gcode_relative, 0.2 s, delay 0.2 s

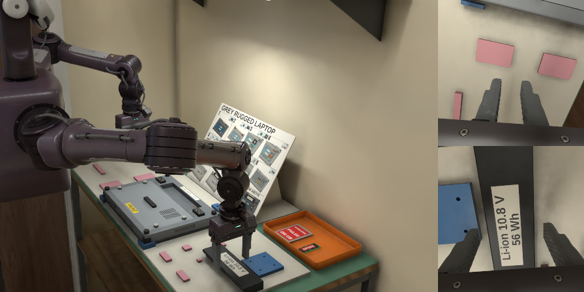R 471 -313 831, 0 0 -100, -100 -8 0, 76. L 429 331 919, 0 0 -100, -98 -20 0, 23. Base. Camera -70 -1274 1564, 43 83 -36, 89 -46 1

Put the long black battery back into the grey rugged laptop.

T1 G91 G1 X-0.3 Y0.1 Z-0.1
